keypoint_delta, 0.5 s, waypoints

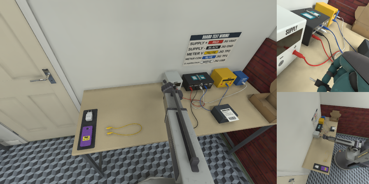R 287 778 691, -6 96 27, 98 1 18, 0, tips 18 37 104, 19 57 103, 7 33 70, -8 28 64, -17 31 57. Base. Head 0 46. Camera 849, 0 72 69, 100 0 0

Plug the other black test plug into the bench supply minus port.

R517499496506501499507501497t500507495i501494497m500500500r500500499l500500501 B500500500 E499500
